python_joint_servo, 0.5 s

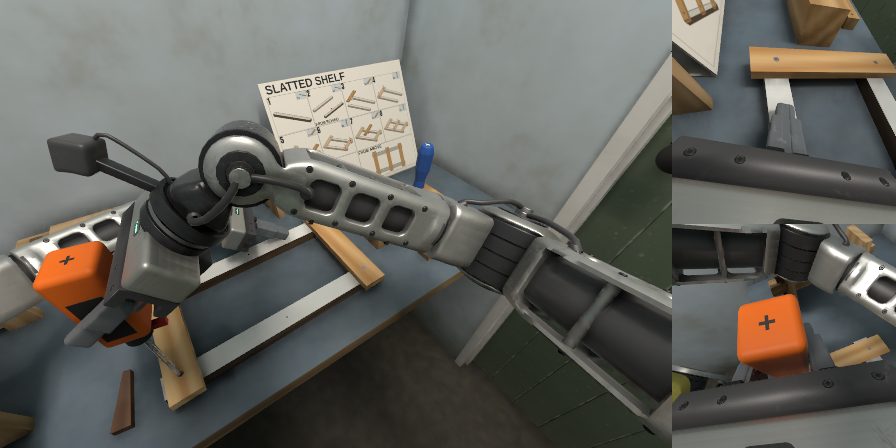R joints 67 0 -67 102 -95 63 -18, 279 219 216, -27 77 -58, 94 33 0, 42. L joints 58 37 -71 72 -63 47 -67, 558 84 37, 21 -80 -56, -97 -25 0, 0. Torso joints 378. Base. Camera 123 -5 457, 74 -5 -68, -6 -100 0
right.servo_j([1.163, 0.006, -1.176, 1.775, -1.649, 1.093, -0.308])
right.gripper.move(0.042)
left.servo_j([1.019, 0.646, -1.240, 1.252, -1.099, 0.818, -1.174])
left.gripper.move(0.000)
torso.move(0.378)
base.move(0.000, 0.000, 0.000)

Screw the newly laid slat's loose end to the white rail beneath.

right.servo_j([1.137, 0.016, -1.196, 1.775, -1.664, 1.076, -0.328])
right.gripper.move(0.001)
left.servo_j([1.019, 0.644, -1.247, 1.249, -1.104, 0.820, -1.169])
